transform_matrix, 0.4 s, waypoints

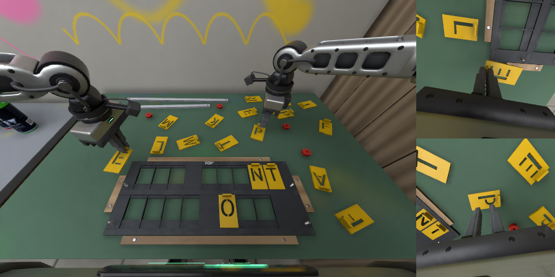R 481 -197 58, -1 1 -100, 94 -34 -1, 17. L 358 246 76, 1 1 -100, -99 16 -1, 4. Base. Head 0 50. Camera 117 0 396, 65 0 -76, 0 -100 0
right matrix: 0.337 0.942 -0.009 0.481 0.942 -0.336 0.005 -0.197 0.002 -0.010 -1.000 0.058; gripper: 0.017
left matrix: -0.156 -0.988 0.013 0.358 -0.988 0.156 0.006 0.246 -0.007 -0.012 -1.000 0.076; gripper: 0.004
base: 0.000 0.000 0.000
head: -0.001 0.868

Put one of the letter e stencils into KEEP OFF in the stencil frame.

right matrix: 0.401 0.916 0.000 0.512 0.916 -0.401 -0.003 -0.208 -0.003 0.001 -1.000 0.043
left matrix: -0.060 -0.998 -0.001 0.286 -0.998 0.060 -0.003 0.151 0.003 0.001 -1.000 0.069; gripper: 0.000
